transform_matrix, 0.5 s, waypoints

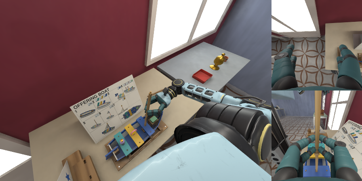R 296 -257 275, -2 98 -19, 100 2 3, 3, tips 19 -8 131, 19 11 131, -19 10 131, -19 -9 131. L 401 449 496, 44 13 -89, 3 -99 -13, 112, tips 19 66 131, 19 -66 131, -19 -66 131, -19 66 131. Base. Camera 114 -45 757, 52 -38 -76, -59 -81 0
right matrix: -0.031 0.999 -0.016 0.296 0.189 0.021 0.982 -0.257 0.982 0.028 -0.189 0.275; gripper: 0.003; thumb: 0.019 -0.008 0.131; index: 0.019 0.011 0.131; middle: -0.019 0.010 0.131; ring: -0.019 -0.009 0.131
left matrix: 0.897 0.031 0.441 0.401 -0.032 -0.990 0.134 0.449 0.441 -0.134 -0.887 0.496; gripper: 0.112; thumb: 0.019 0.066 0.131; index: 0.019 -0.066 0.131; middle: -0.019 -0.066 0.131; ring: -0.019 0.066 0.131
base: 0.000 0.000 0.000

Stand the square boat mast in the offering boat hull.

right matrix: -0.029 0.999 -0.017 0.296 0.190 0.022 0.982 -0.256 0.981 0.025 -0.191 0.225; gripper: 0.000; thumb: 0.019 0.014 0.119; index: 0.019 -0.026 0.103; middle: -0.020 -0.028 0.102; ring: -0.020 0.025 0.106
left matrix: 0.897 0.031 0.441 0.401 -0.032 -0.991 0.133 0.449 0.441 -0.134 -0.887 0.496
